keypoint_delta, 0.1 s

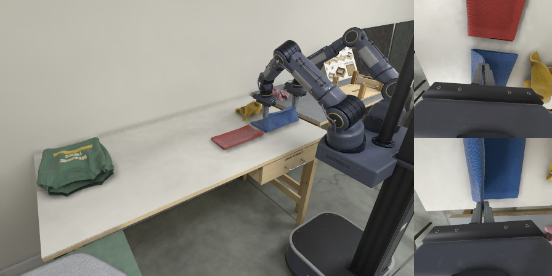R 536 662 1533, -2 100 -5, -54 3 84, 5. L 327 663 1400, 6 100 1, -54 2 84, 4. Base. Camera 1589, -1 50 87, 100 3 0

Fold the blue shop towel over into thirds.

R483512528508498486503501494 L483512527509501487504499494 B500500500
